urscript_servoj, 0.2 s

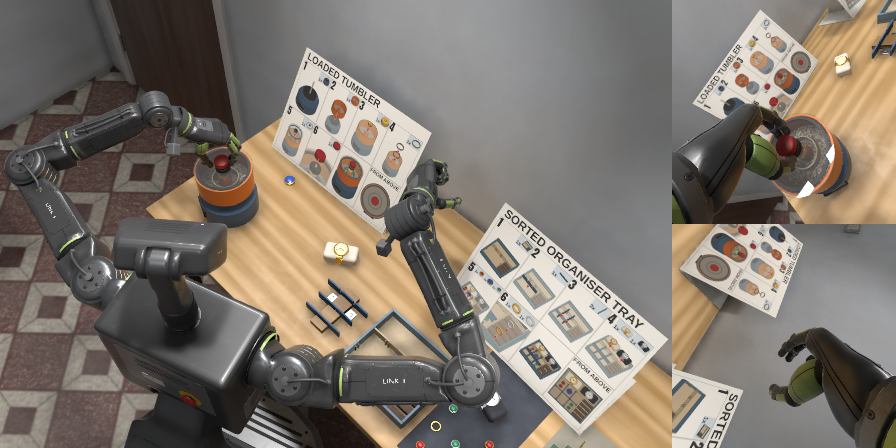R joints 128 70 -92 118 70 -70 -19, 498 -329 359, 64 -54 -54, 64 77 0, 46, tips 15 16 124, 24 77 125, 6 77 126, -10 40 66, -21 39 60. L joints 108 65 -93 106 106 -62 -8, 475 225 187, 3 -2 -100, -65 76 -3, 36, tips 15 -23 124, 23 -73 125, 6 -74 126, -9 -40 58, -22 -40 52. Torso joints 318. Base. Camera -410 -534 1522, 51 26 -82, 44 -90 -1
servoj([2.2413, 1.2276, -1.6073, 2.0548, 1.2279, -1.2179, -0.3289]) # right
rq_move(134) # right
set_thumb([0.015, 0.016, 0.124]) # right
set_index([0.024, 0.077, 0.125]) # right
set_middle([0.006, 0.077, 0.126]) # right
set_ring([-0.010, 0.040, 0.066]) # right
set_little([-0.021, 0.039, 0.060]) # right
servoj([1.8886, 1.1288, -1.6301, 1.8555, 1.8424, -1.0742, -0.1321]) # left
rq_move(160) # left
set_thumb([0.015, -0.023, 0.124]) # left
set_index([0.023, -0.073, 0.125]) # left
set_middle([0.006, -0.074, 0.126]) # left
set_ring([-0.009, -0.040, 0.058]) # left
set_little([-0.022, -0.040, 0.052]) # left
set_torso([0.318])
set_base([0.000, 0.000, 0.0000])

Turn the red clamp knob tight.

set_thumb([0.015, 0.016, 0.125]) # right
set_index([0.024, 0.078, 0.125]) # right
servoj([1.9038, 1.1371, -1.6411, 1.8913, 1.7743, -1.0595, -0.0097]) # left
set_index([0.023, -0.072, 0.125]) # left
set_middle([0.005, -0.074, 0.126]) # left
set_ring([-0.009, -0.041, 0.057]) # left
set_little([-0.021, -0.041, 0.051]) # left
set_base([0.000, 0.000, -0.0002])
